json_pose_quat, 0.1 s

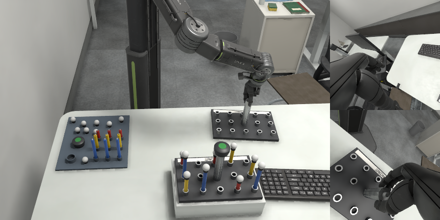R 512 -223 129, 15 -31 -94, -42 84 -34, 23, tips 12 20 104, 20 56 106, 5 57 106, -9 34 54, -18 33 48. L 565 -67 613, 0 0 -100, -100 0 0, 81, tips 13 10 103, 18 -89 104, 3 -90 105, -11 -90 102, -24 -88 86. Base. Camera 677 -1301 957, -35 68 -64, 89 46 1
{"right": {"position": [0.512, -0.223, 0.129], "rotation": [0.036, -0.225, 0.959, -0.172], "gripper": 0.023, "thumb": [0.012, 0.020, 0.104], "index": [0.020, 0.056, 0.106], "middle": [0.005, 0.057, 0.106], "ring": [-0.009, 0.034, 0.054], "little": [-0.018, 0.033, 0.048]}, "left": {"position": [0.565, -0.067, 0.613], "rotation": [0.000, 0.707, -0.707, -0.002], "gripper": 0.081, "thumb": [0.013, 0.010, 0.103], "index": [0.018, -0.089, 0.104], "middle": [0.003, -0.090, 0.105], "ring": [-0.011, -0.090, 0.102], "little": [-0.024, -0.088, 0.086]}, "base": [0.000, 0.000, 0.000]}

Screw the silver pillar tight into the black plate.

{"right": {"position": [0.514, -0.223, 0.129], "rotation": [-0.018, 0.098, 0.980, -0.174], "gripper": 0.008, "thumb": [0.014, 0.039, 0.099], "index": [0.019, 0.046, 0.103], "middle": [0.005, 0.047, 0.102], "ring": [-0.009, 0.034, 0.052], "little": [-0.017, 0.033, 0.047]}, "left": {"position": [0.565, -0.068, 0.613]}}
